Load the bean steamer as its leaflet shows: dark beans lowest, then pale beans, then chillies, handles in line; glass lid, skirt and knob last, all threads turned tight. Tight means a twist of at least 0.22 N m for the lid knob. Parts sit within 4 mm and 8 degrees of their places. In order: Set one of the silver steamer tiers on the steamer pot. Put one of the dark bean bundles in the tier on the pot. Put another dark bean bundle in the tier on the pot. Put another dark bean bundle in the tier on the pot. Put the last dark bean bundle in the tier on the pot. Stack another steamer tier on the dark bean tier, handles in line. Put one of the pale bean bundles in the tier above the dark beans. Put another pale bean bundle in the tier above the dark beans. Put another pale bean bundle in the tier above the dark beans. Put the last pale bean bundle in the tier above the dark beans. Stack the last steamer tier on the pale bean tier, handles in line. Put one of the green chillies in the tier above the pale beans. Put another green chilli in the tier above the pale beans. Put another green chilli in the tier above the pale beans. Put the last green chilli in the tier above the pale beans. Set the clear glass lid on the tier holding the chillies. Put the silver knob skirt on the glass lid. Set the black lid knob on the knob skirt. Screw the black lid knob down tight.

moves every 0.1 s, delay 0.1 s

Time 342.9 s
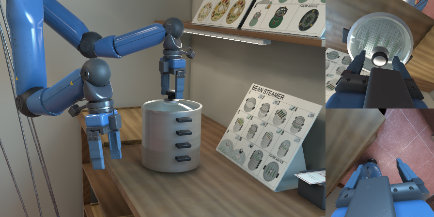C513 R466596521513598488469493405094e403567577 L509573631500600499449501586080e435532657

L501476504497500492500
L499475513497500491500
L498479525498500489500
L498486535499500486500
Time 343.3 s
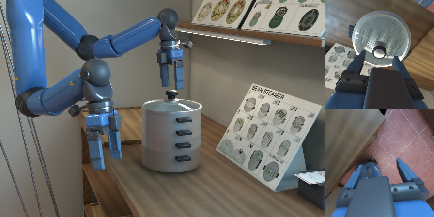C513 R466596521513598488469493405094e403567577 L509564633510599496449508586080e432536659

L497492545500500486500
L495494551501500488500
L494495553501499489500
L494496551501499491500
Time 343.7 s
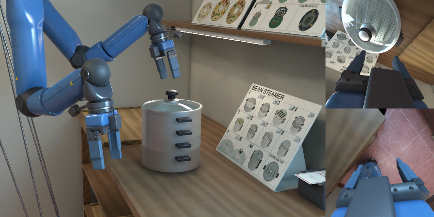C513 R466596521513598488469493405094e403567577 L507560652530595496452519586080e423546668

L495497544501500493500
L496498532
L497499518
L499499507
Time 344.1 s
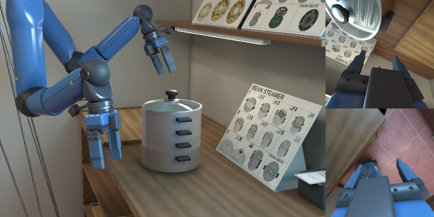C513 R466596521513598488469493405094e403567577 L505558671540592497454523586080e417552677

hold
hold
hold
hold
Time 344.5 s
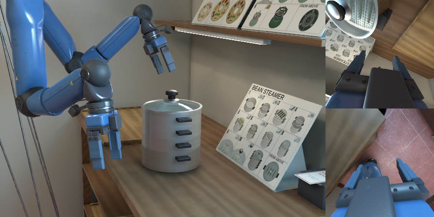C513 R466596521513598488468493405094e403567577 L504558672540592497454523586080e417552678

hold
hold
hold
hold
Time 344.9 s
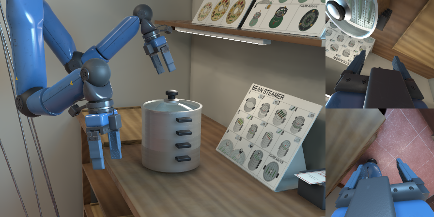C513 R466596521513598488469493405094e403567577 L504558672540592497454523586080e417552678

hold
hold
hold
hold
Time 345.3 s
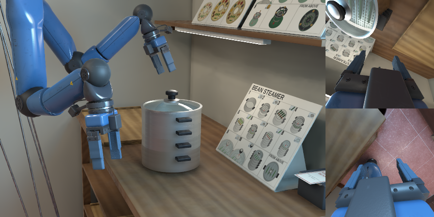C513 R466596521513598488469493405094e403567577 L504558672540592497454523586080e417552678

done
